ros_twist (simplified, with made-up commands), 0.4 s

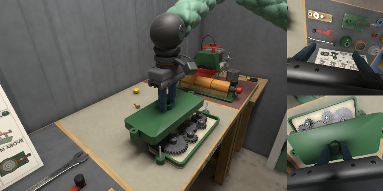R 517 220 113, 0 0 -100, 0 100 0, 32. L 538 659 275, 0 0 -100, 0 100 0, 110. Camera 246 567 366, 66 -61 -45, -70 -71 -7

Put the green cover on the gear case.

right_twist: {linear: {x: -0.112, y: -0.063, z: -0.011}, angular: {x: 0.01, y: -0.01, z: 0.08}}
right_gripper: {position: 0.000}
left_twist: {linear: {x: 0.000, y: 0.000, z: 0.000}, angular: {x: 0.00, y: 0.00, z: 0.00}}
left_gripper: {position: 0.110}
